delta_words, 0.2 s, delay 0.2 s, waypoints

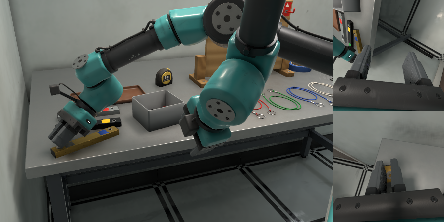R -283 442 718, -62 59 -53, -65 -1 76, 12. L 64 342 579, -23 77 60, 33 64 -70, 60. Camera 1284, 1 44 90, 100 -1 0

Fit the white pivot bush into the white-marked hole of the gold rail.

R right 12 up 26 away 10 tipaway 1 ccw 1 open 45 L away 1 tipaway 0
